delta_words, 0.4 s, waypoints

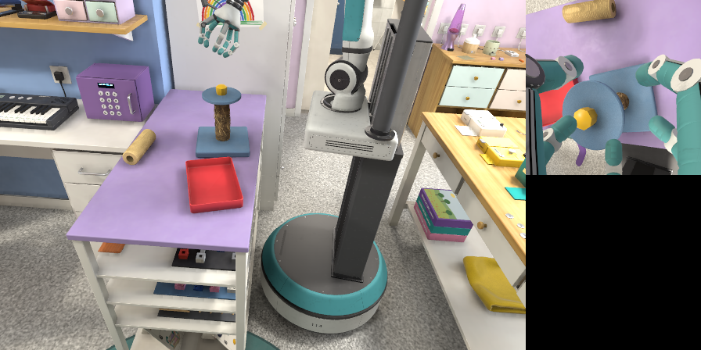R -157 365 1268, -43 85 -31, 78 52 34, 80, tips 0 -54 147, 43 -14 147, 26 36 147, -26 36 147, -43 -14 147. Base. Camera 1505, 3 59 81, 100 -4 0

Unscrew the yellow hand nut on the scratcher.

R right 13 down 27 near 77 tipaway 8 cw 11 tipright 22 close 15t500512500i495502500m497496500r503496500l505502500 B500500500
